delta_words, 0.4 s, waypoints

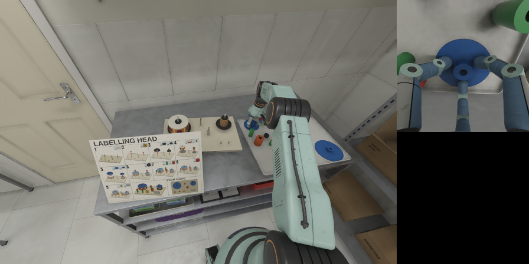R 338 703 670, 0 100 0, -96 0 27, 41, tips 0 -28 147, 25 14 146, -25 15 147. Base. Head -12 50. Camera 1564, 0 76 65, 100 0 0

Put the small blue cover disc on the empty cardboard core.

R right 0 close 15t500509500i493496500m507496500 B500500500
